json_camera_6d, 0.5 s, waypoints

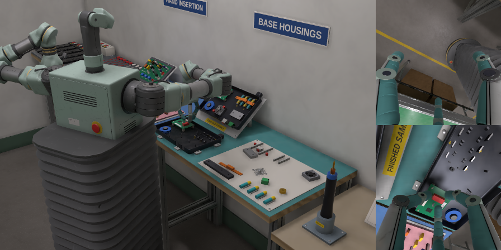R 5 -33 2052, 1 91 42, -79 26 -55, 31, tips 0 -24 146, 20 12 146, -20 12 146. L -596 -176 1931, 2 90 44, 100 -6 7, 142, tips 0 82 147, 71 -41 147, -71 -41 147. Base. Camera 1711, -2 -90 -44
{"right": {"position": [0.005, -0.033, 2.052], "rotation": [0.607, 0.329, -0.723, -0.794, 0.262, -0.548], "gripper": 0.031, "thumb": [0.000, -0.024, 0.146], "index": [0.020, 0.012, 0.146], "middle": [-0.020, 0.012, 0.146]}, "left": {"position": [-0.596, -0.176, 1.931], "rotation": [-0.093, -0.432, 0.897, 0.995, -0.060, 0.074], "gripper": 0.142, "thumb": [0.000, 0.082, 0.147], "index": [0.071, -0.041, 0.147], "middle": [-0.071, -0.041, 0.147]}, "base": [0.000, 0.000, 0.000]}

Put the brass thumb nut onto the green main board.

{"right": {"position": [0.112, 0.033, 1.900], "rotation": [0.544, 0.352, -0.762, -0.839, 0.233, -0.491], "gripper": 0.032, "thumb": [0.000, -0.024, 0.146], "index": [0.021, 0.012, 0.146], "middle": [-0.021, 0.012, 0.146]}, "left": {"position": [-0.595, -0.176, 1.930], "rotation": [-0.093, -0.432, 0.897, 0.995, -0.059, 0.075], "gripper": 0.142, "thumb": [0.000, 0.082, 0.147], "index": [0.071, -0.041, 0.147], "middle": [-0.071, -0.041, 0.147]}, "base": [0.000, 0.000, 0.000]}
